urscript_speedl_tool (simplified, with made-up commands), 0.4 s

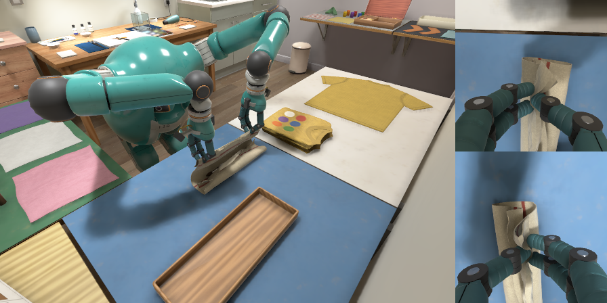R -80 485 575, -4 100 5, -71 -6 70, 0, tips 0 -8 145, 12 4 146, -12 3 146. L 76 488 733, -5 100 4, 71 7 -70, 0, tips 0 7 145, 12 -4 146, -12 -4 146. Base. Camera 576, -1 63 78, 100 1 0

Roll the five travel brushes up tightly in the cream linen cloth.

right: speedl(in_tool([0.002, -0.164, 0.033, -0.08, 0.00, 0.01]), a=5)
right: rq_move(255)
right: set_thumb([0.000, 0.000, 0.000])
right: set_index([0.000, 0.000, 0.000])
right: set_middle([0.000, 0.000, 0.000])
left: speedl(in_tool([0.003, 0.154, 0.033, 0.09, 0.00, 0.00]), a=5)
left: rq_move(255)
left: set_thumb([0.000, 0.000, 0.000])
left: set_index([0.000, 0.000, 0.000])
left: set_middle([0.000, 0.000, 0.000])
set_base([0.000, 0.000, 0.000])
